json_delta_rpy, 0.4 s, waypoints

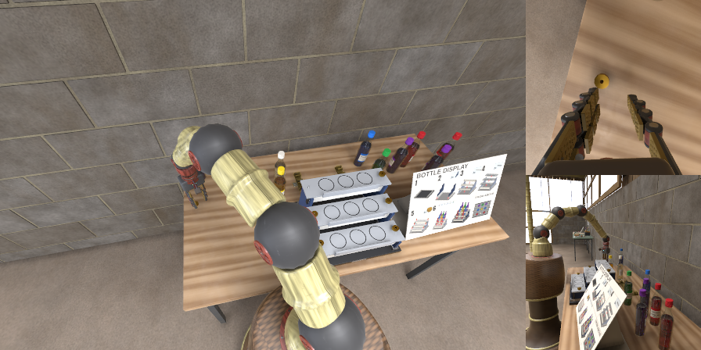R 709 106 800, -1 -1 -100, 7 -100 1, 42. Base. Camera 48 155 1713, 55 -32 -77, -50 -87 0

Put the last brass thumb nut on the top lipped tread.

{"arm": {"position": {"x": 22.6, "y": 20.3, "z": -9.6}, "rotation": {"roll": 0.2, "pitch": -0.4, "yaw": 7.1}}, "base": {"forward": 0.0, "left": 0.1, "turn_left": 0.0}}
